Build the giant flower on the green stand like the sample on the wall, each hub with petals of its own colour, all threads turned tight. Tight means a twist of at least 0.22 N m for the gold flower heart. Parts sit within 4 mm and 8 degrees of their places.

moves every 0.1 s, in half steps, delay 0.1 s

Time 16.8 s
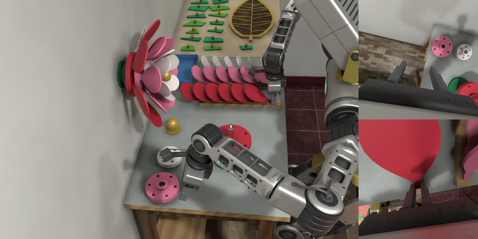C544 R571768545505600500513499599014e602688604 L484723411466594505515500599060e559686366

R498456500500496500500
R497454497500490500500
R490460488498474502500
R481466473500458502500e471472482
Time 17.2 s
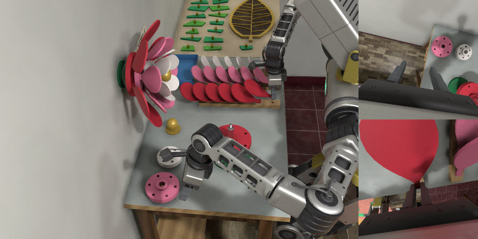C544 R570759544505600500507499600013e604685604 L484723411466594505515500599060e559686366

R461462444500448502500e432458457
R442454418500446500500 L500500498
R433450402500446500500
R434452398498448502500
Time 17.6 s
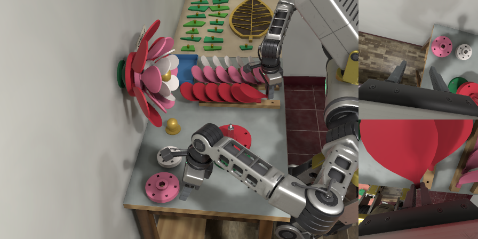C544 R561750531504600502469499595012e586676591 L484723411466594505515500599060e560686366

R434450400497448503500
R432450399498448502500e432478410
R432450399498448502500e439482405
R432450399500448502500e445490404
